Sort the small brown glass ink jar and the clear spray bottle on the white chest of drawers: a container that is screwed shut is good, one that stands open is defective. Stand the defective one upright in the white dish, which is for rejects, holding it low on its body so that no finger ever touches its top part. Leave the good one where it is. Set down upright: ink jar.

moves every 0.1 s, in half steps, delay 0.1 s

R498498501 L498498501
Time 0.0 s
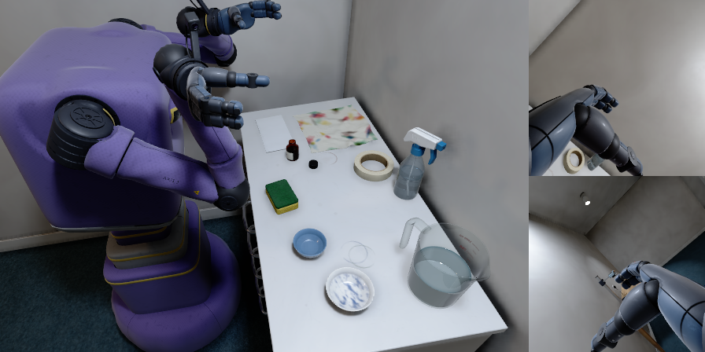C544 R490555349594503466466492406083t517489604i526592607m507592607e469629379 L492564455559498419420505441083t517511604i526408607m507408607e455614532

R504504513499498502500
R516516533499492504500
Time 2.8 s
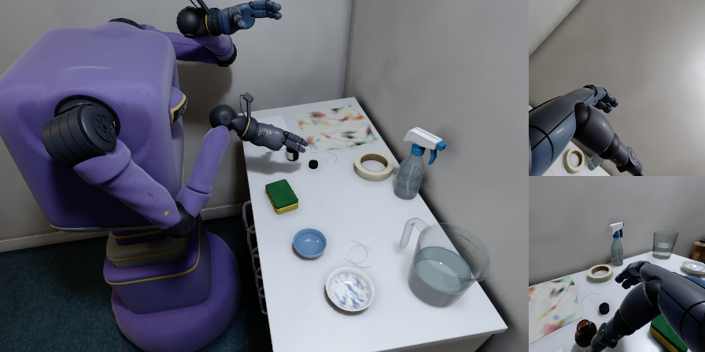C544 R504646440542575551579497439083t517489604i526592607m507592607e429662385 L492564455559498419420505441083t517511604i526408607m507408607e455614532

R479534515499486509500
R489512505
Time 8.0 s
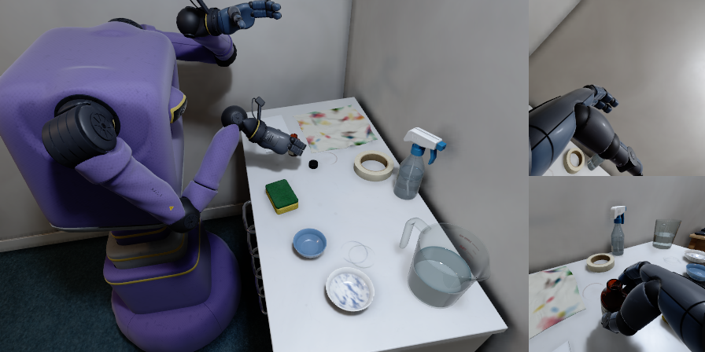C544 R509653444543577547573500432034t517516605i526565607m507565607e433660389 L491564455559498419420505441083t517511604i526408607m507408607e455614532

R498496499
Rt500507499i500495499
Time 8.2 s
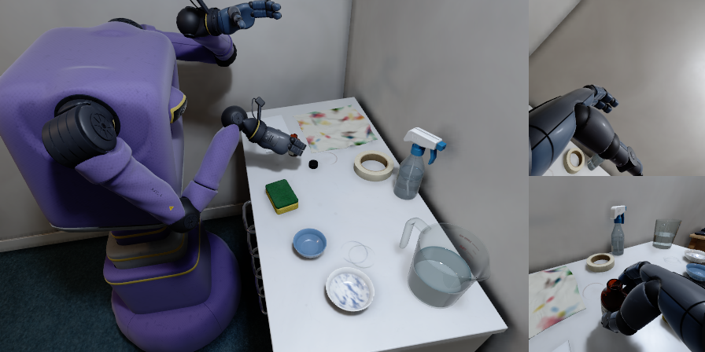C544 R509652444543577547573500432034t517516605i526565606m507565606e433660389 L491564455559498419420505441083t517511604i526408607m507408607e455614532

R498490486499506498500
R499478463499512498500
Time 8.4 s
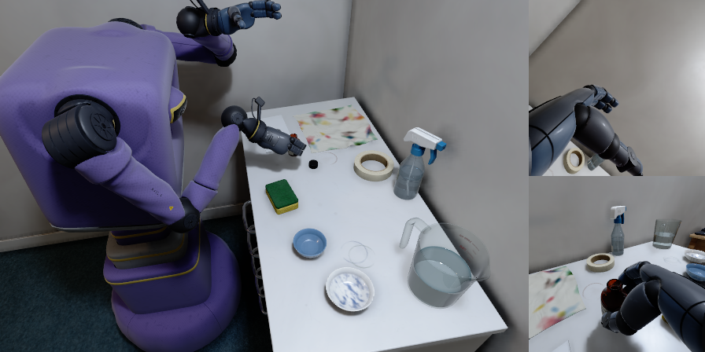C544 R509652443545577546572500430034t517516605i526565606m507565606e433660389 L491564455559498419420505441083t517511604i526408607m507408607e455614532

R503470441500518500500
R506468425500522500500
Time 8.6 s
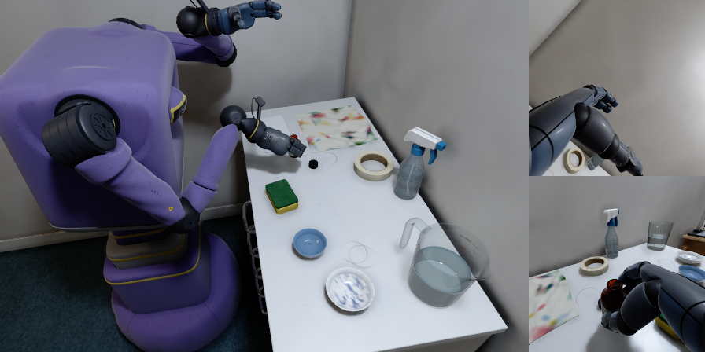C544 R510649436548577543567500426034t517516605i526565606m507565606e433660387 L491564455559498419420505441083t517511604i526408607m507408607e455614532

R507470414499524498500
R507474408500526500500
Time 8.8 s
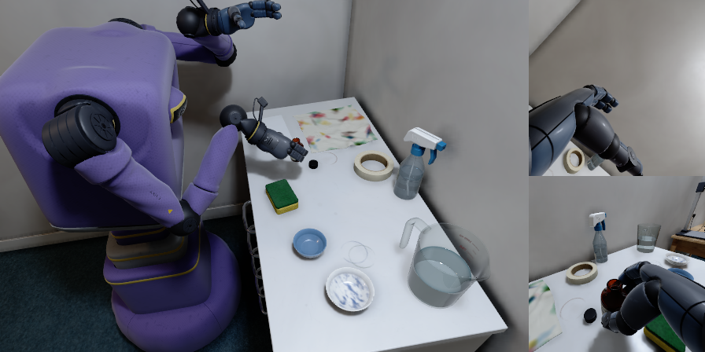C544 R511646427552577538560500420034t517516605i526565606m507565606e434660385 L491564455559498419420505441083t517511604i526408607m507408607e455614532

R508480403500528500500
R510486403500528500500e508498466
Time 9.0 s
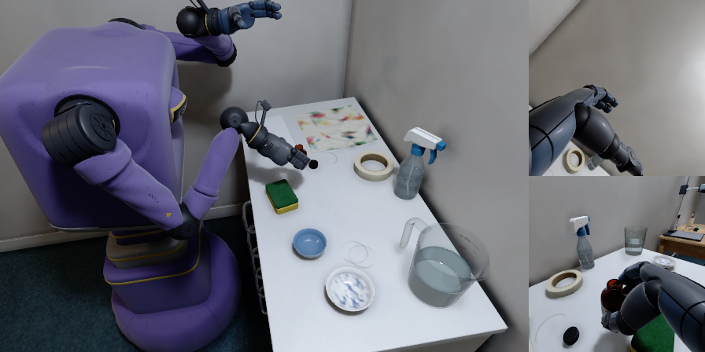C544 R512644416555577533551500414034t517516605i526565606m507565606e434660382 L491564455559498419420505441083t517511604i526408607m507408607e455614532

R512490402500530500500e508496464
R512494404500532500500e506496471
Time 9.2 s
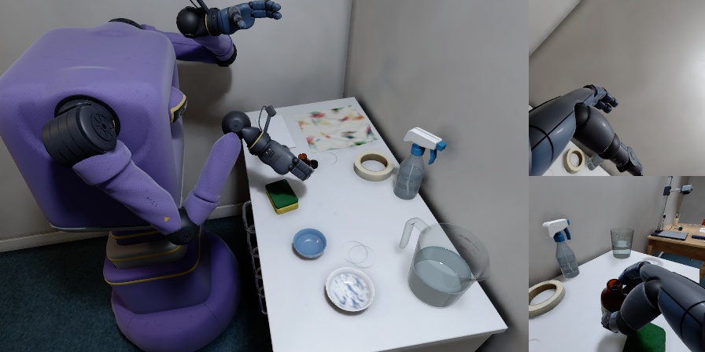C544 R514643405558577527541500409034t517516605i526565606m507565606e435660378 L492564455559498419420505441083t517511604i526408607m507408607e455614532

R510498403498532501500e502496472
R510502403498532501500e502498472
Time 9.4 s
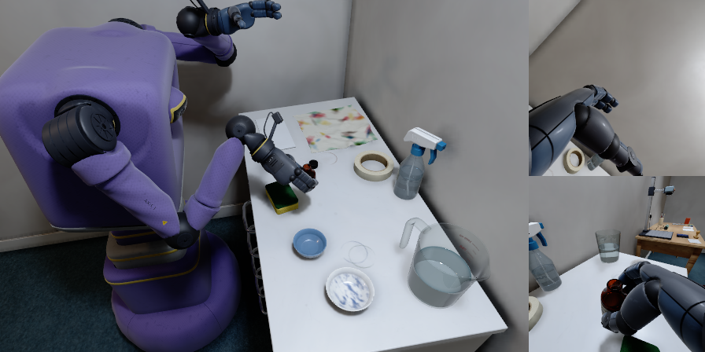C544 R515643394561577519530500404034t517516605i526565606m507565606e435659375 L491564455559498419420505441083t517511604i526408607m507408607e455614532

R511502405499532498500e502496472
R508504403500530500500e499498475
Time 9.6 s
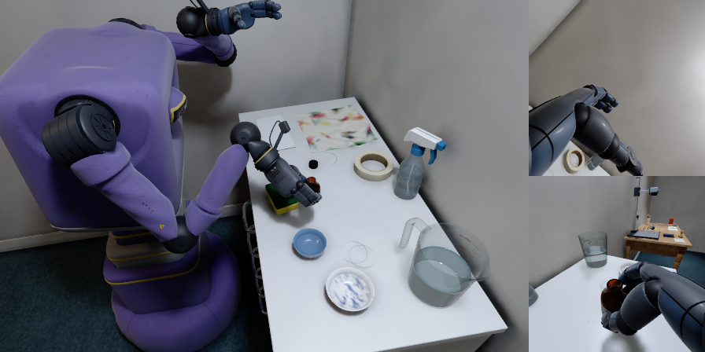C544 R517644383563577511518500402034t517516605i526565606m507565606e435659371 L492564455559498419420505441083t517511604i526408607m507408607e455614532

R506504402500524500500e493502492
R506504402500522500500e493502492
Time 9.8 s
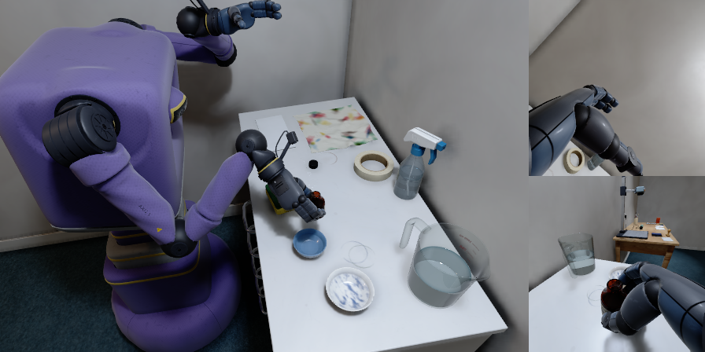C544 R518644372564577505508500400034t517516605i526565606m507565606e434659370 L492564455559498419420505441083t517511604i526408607m507408607e455614532

R505502406500520500500e496500495
R504498411499516498500e499500498
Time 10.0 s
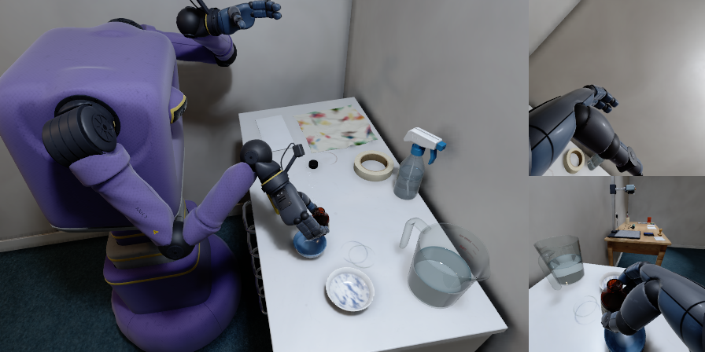C544 R519645361564577500500500400034t517516605i526565606m507565606e433659369 L491564455559498419420505441083t517511604i526408607m507408607e455614532

R501500422498512501500e501498491
R500498433498510501500e504494480
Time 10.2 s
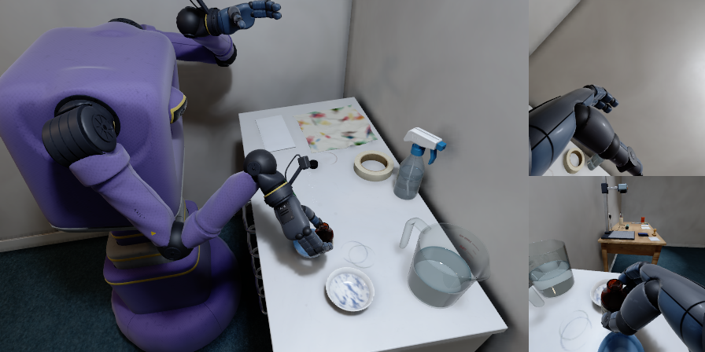C544 R520645352564577497496500400034t517516605i526565606m507565606e433659368 L492564455559498419420505441083t517511604i526408607m507408607e455614532

R500496452500508500500
R498496480
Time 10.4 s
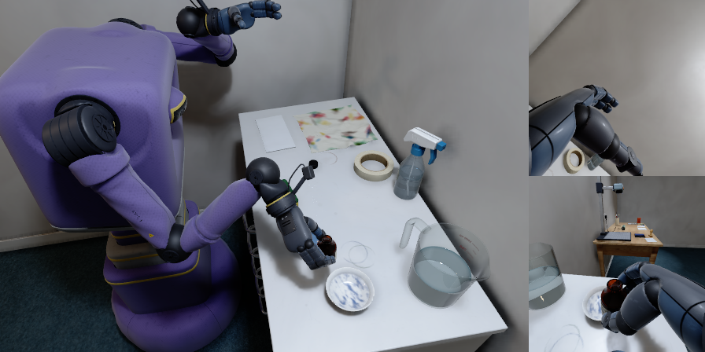C544 R520645346564577495493500400034t517516605i526565606m507565606e433659366 L491564455559498419420505441083t517511604i526408607m507408607e455614532

hold
hold
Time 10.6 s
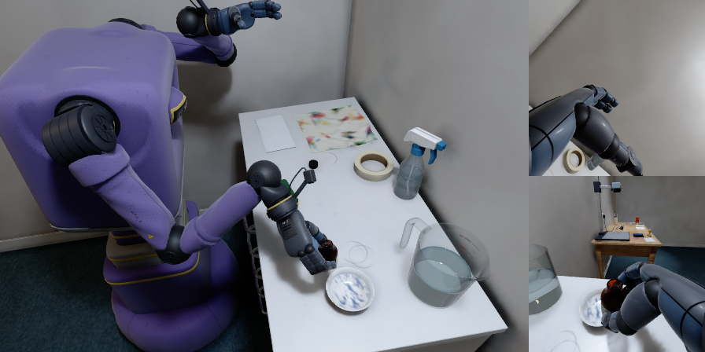C544 R520645346564577495492500400034t517516605i526565606m507565606e433659366 L491564455559498419420505441083t517511604i526408607m507408607e455614532

hold
hold
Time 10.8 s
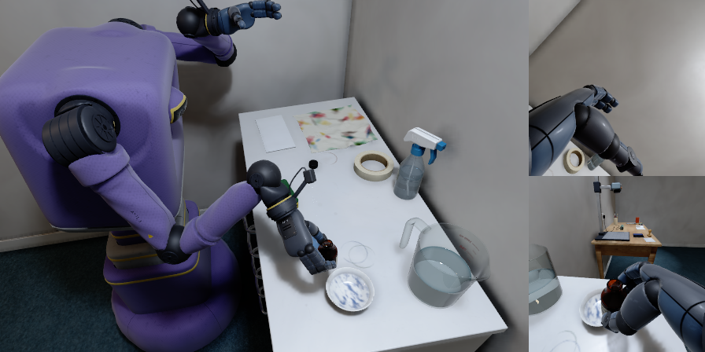C544 R520645346564577495492500400034t517516605i526565606m507565606e433659366 L491564455559498419420505441083t517511604i526408607m507408607e455614532

R499496502
hold
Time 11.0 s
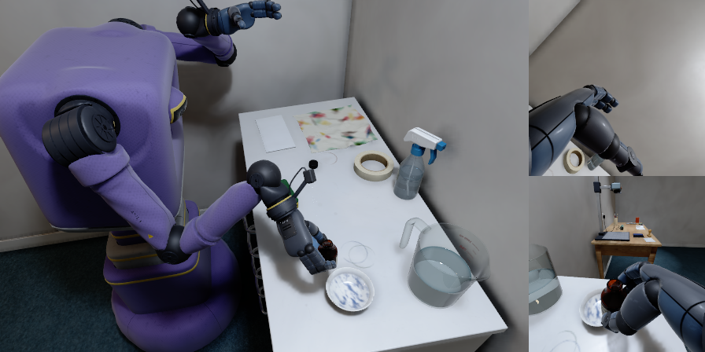C544 R520645346564577495492500400034t517516605i526565606m507565606e433659366 L491564455559498419420505441083t517511604i526408607m507408607e455614532

hold
hold
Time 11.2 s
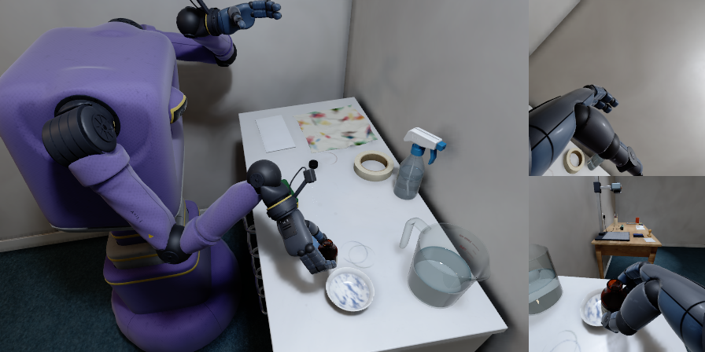C544 R520645346564577495492500400034t517516605i526565606m507565606e434659366 L492564455559498419420505441083t517511604i526408607m507408607e455614532

R517502488e514496510
R537510476499500502500e527492519
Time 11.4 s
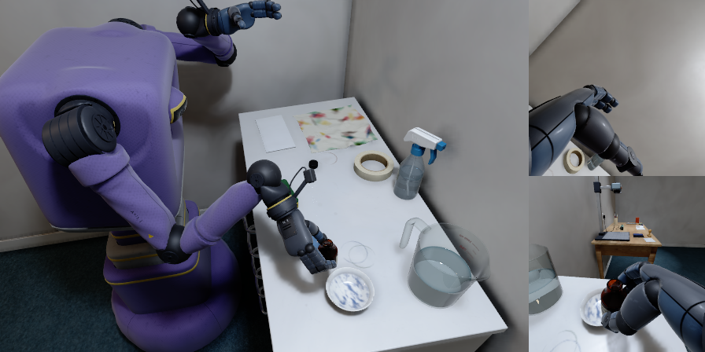C544 R522646345564577495492500400034t517516605i526565606m507565606e434658367 L491564455559498419420505441083t517511604i526408607m507408607e455614532

R547520469497500505500e532486509
R547526469497500505500
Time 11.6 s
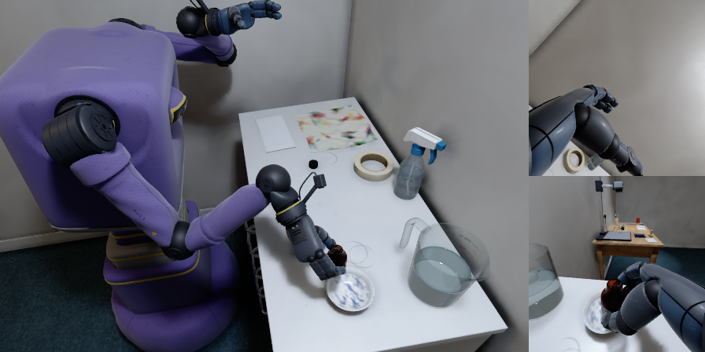C544 R527648341562578494492499400034t517516605i526565606m507565606e438657368 L492564455559498419420505441083t517511604i526408607m507408607e455614532

R534536475
R521544485501500502500
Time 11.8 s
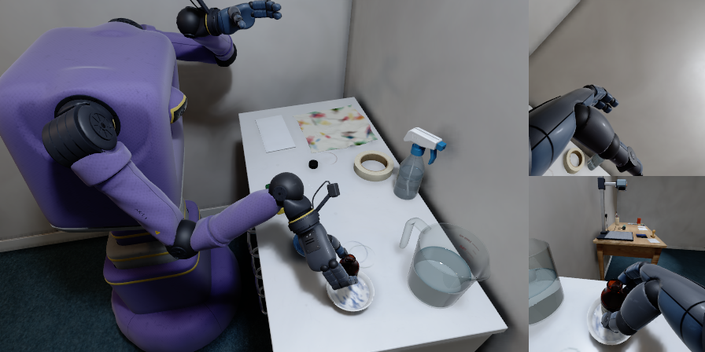C544 R532652338561579494492498400034t517516605i526565606m507565606e440656367 L492564455559498419420505441083t517511604i526408607m507408607e455614532

R508544493
R502538499
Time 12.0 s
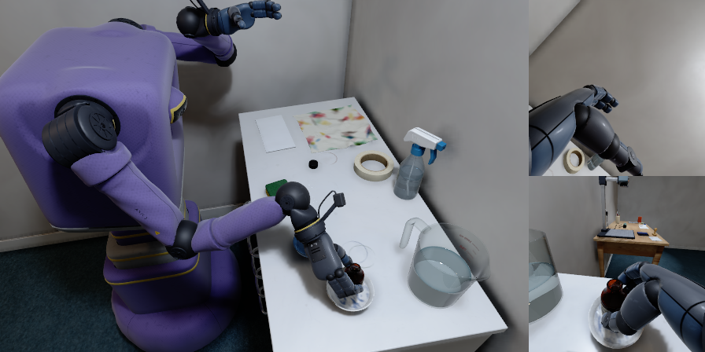C544 R533658337560580494492498400034t517516605i526565606m507565606e439656367 L492564455559498419420505441083t517511604i526408607m507408607e455614532

R496528501
R496516501
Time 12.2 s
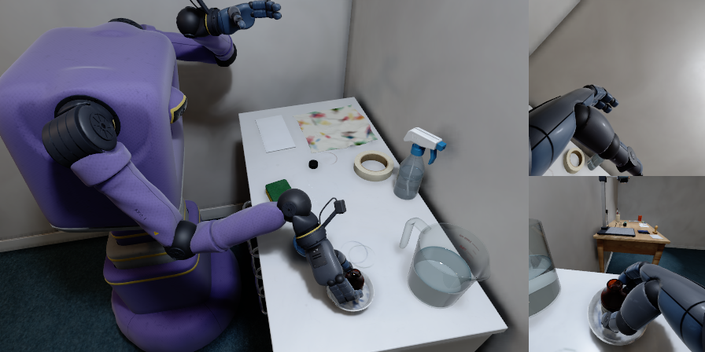C544 R533661337560579494492498400034t517516605i526565606m507565606e438657367 L491564455559498419420505441083t517511604i526408607m507408607e455614532

R498506501
hold
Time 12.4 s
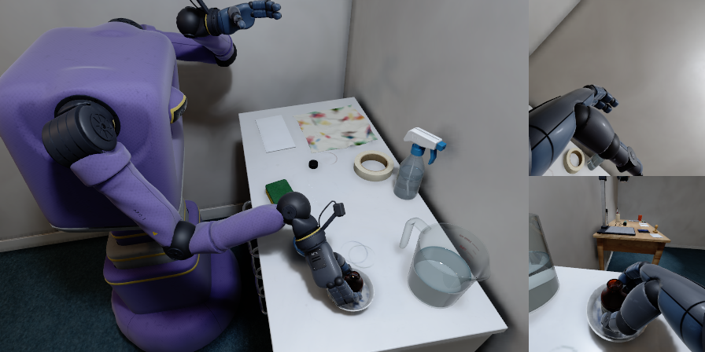C544 R533663337560580494492498400034t517516605i526565606m507565606e437657367 L491564455559498419420505441083t517511604i526408607m507408607e455614532

hold
Rt501505500i500496500m500498500
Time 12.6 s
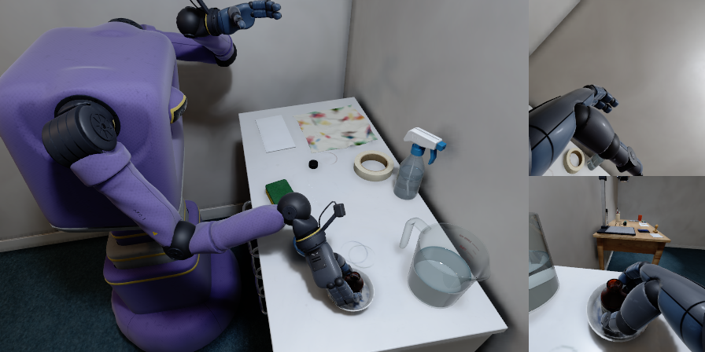C544 R533663337560579494492498400034t517516605i526565606m507565606e437657367 L491564455559498419420505441083t517511604i526408607m507408607e455614532

Rt500502500i500499500m500499500
Rt500499500i500501500m500501500
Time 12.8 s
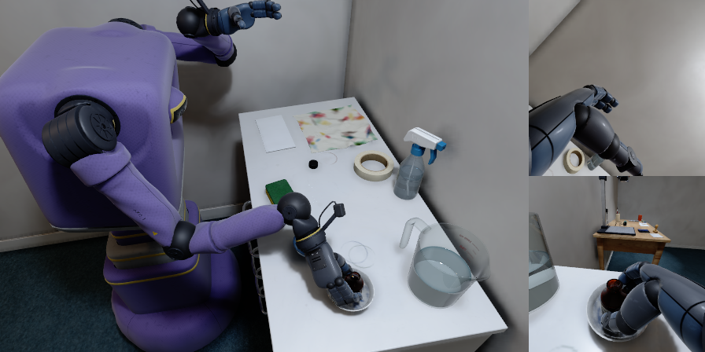C544 R533663337560579494492498400035t517515606i526566607m507566607e437657367 L491564455559498419420505441083t517511604i526408607m507408607e455614532

Rt500497500i500503500m500503500
Rt500495500i500505500m500505500
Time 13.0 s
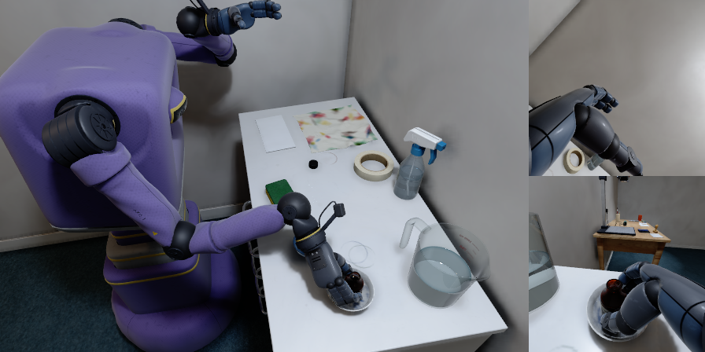C544 R533663337560579494492498400038t517514606i526567607m507567607e437657367 L491564455559498419420505441083t517511604i526408607m507408607e455614532

Rt500493500i500506500m500507500
Rt500495500m500505500
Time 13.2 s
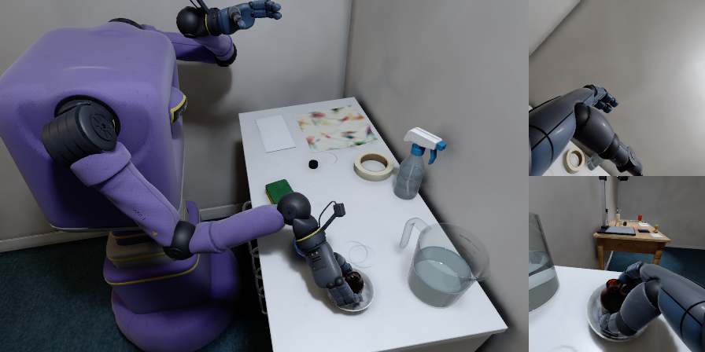C544 R533663337560579494492498400045t517511606i526570607m507570607e437657367 L491564455559498419420505441083t517511604i526408607m507408607e455614532

hold
hold
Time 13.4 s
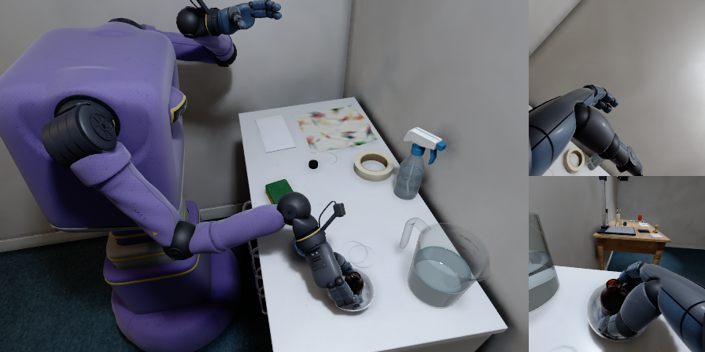C544 R533663337560579494492498400049t517508606i526573607m507573607e437657367 L491564455559498419420505441083t517511604i526408607m507408607e455614532

hold
R496496501
R488486502
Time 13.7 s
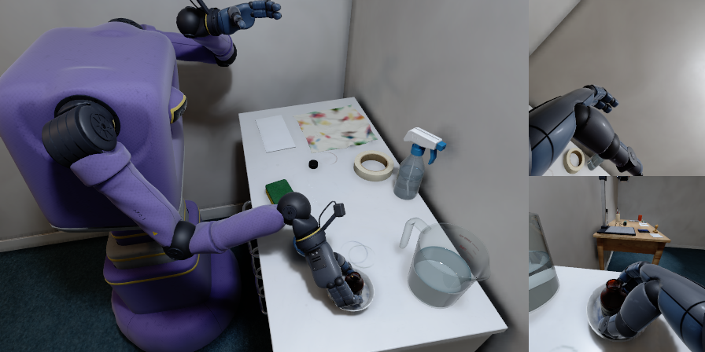C544 R533663337560579494492498400049t517508606i526573607m507573607e437657367 L492564455559498419420505441083t517511604i526408607m507408607e455614532

R480474502
R473464502
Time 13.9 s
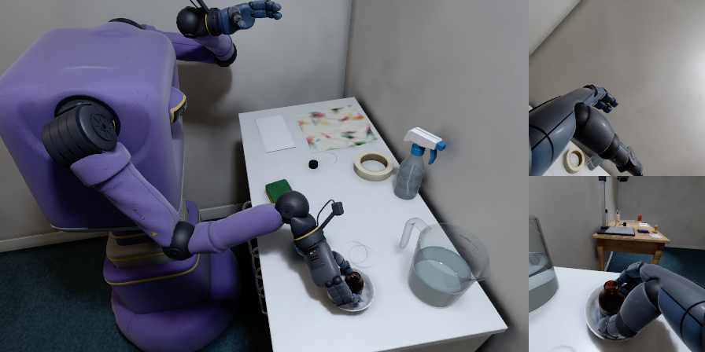C544 R531660337560579494492498400050t517508606i526573607m507573607e436658367 L492564455559498419420505441083t517511604i526408607m507408607e455614532

R466454504
R458442505
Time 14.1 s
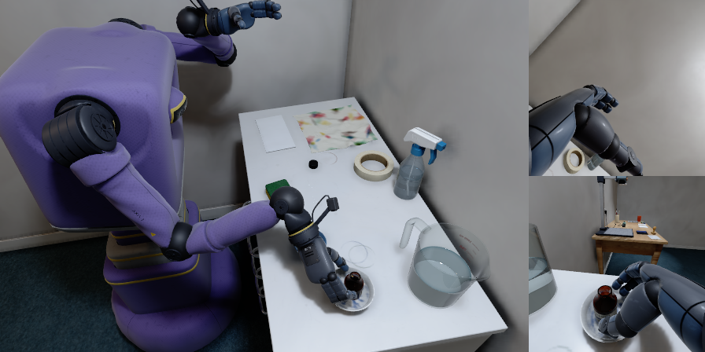C544 R527655338560579494492498400050t517508606i526573607m507573607e435658367 L491564455559498419420505441083t517511604i526408607m507408607e455614532

R454434506
R452428506
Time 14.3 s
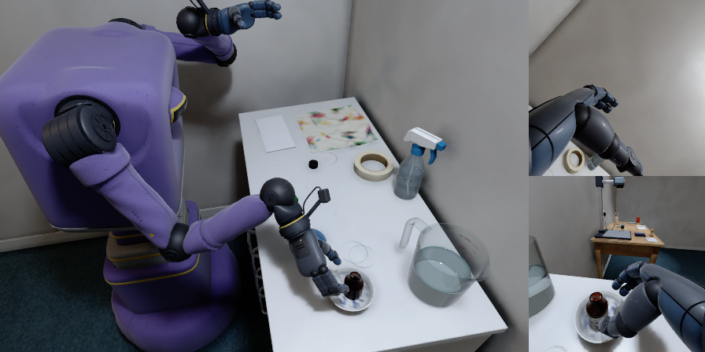C544 R522649338561579494492498400050t517508606i526573607m507573607e435658367 L491564455559498419420505441083t517511604i526408607m507408607e455614532

R454428506e513498515
R458434505e516496518
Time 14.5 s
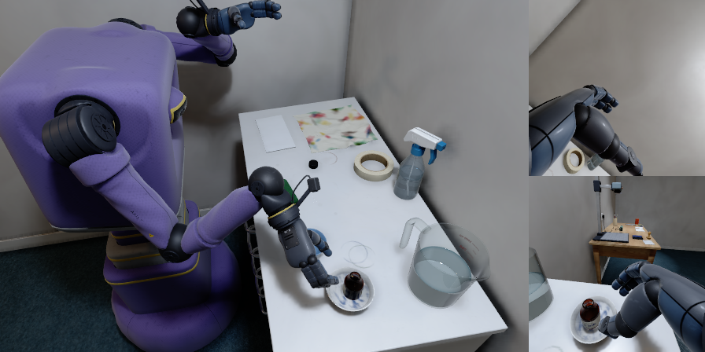C544 R517641339561579494492498400050t517508606i526573607m507573607e436658368 L491564455559498419420505441083t517511604i526408607m507408607e455614532

R466448504e514494506
R477468501
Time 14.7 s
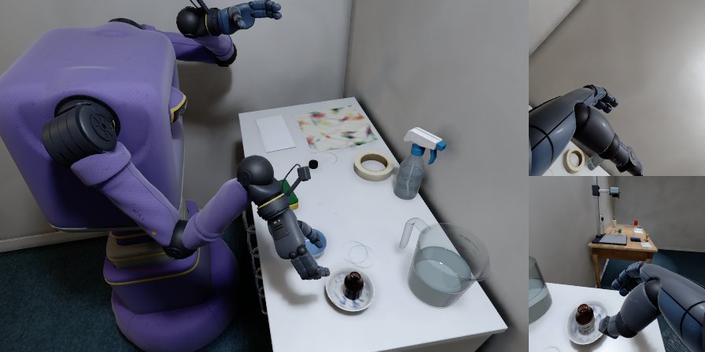C544 R513635339561579494492498400050t517508606i526573607m507573607e437657368 L491564455559498419420505441083t517511604i526408607m507408607e455614532

hold
hold
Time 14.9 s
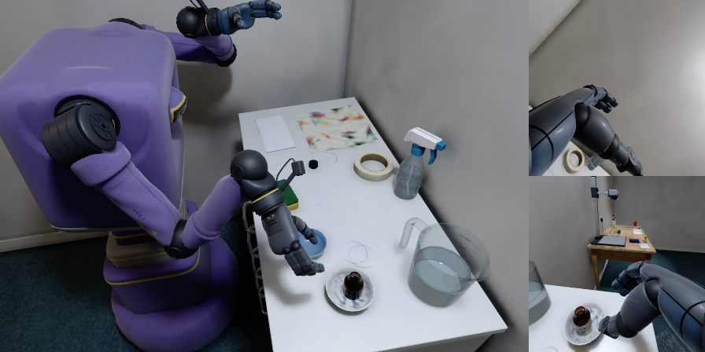C544 R512634339560579494492499400050t517508606i526573607m507573607e437657368 L491564455559498419420505441083t517511604i526408607m507408607e455614532

hold
hold
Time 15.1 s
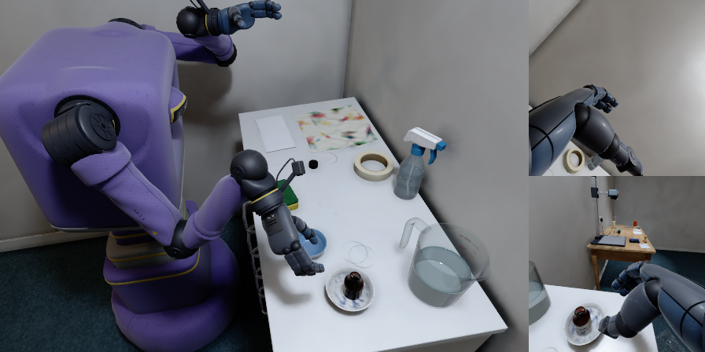C544 R512634339560579494492498400050t517508606i526573607m507573607e437657368 L492564455559498419420505441083t517511604i526408607m507408607e455614532

hold
hold
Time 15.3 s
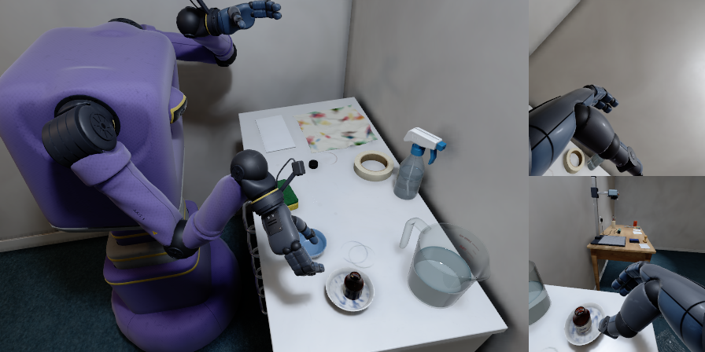C544 R512634339560579494492498400050t517508606i526573607m507573607e437657368 L491564455559498419420505441083t517511604i526408607m507408607e455614532

hold
hold
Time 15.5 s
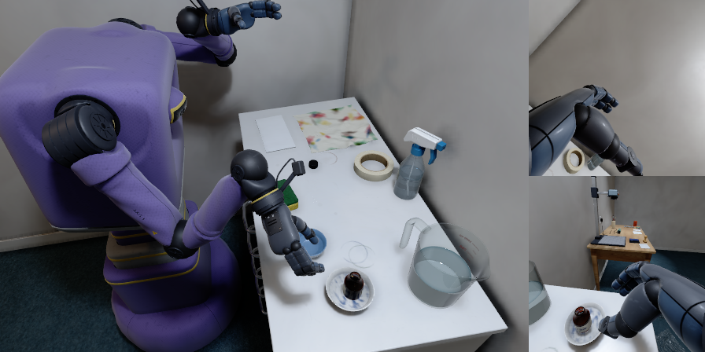C544 R513634339560579494492498400050t517508606i526573607m507573607e437657368 L491564455559498419420505441083t517511604i526408607m507408607e455614532

hold
hold
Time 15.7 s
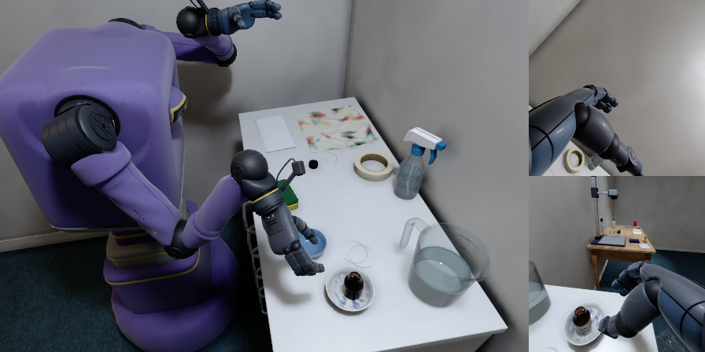C544 R513634339560579494492498400050t517508606i526573607m507573607e437657368 L491564455559498419420505441083t517511604i526408607m507408607e455614532

done
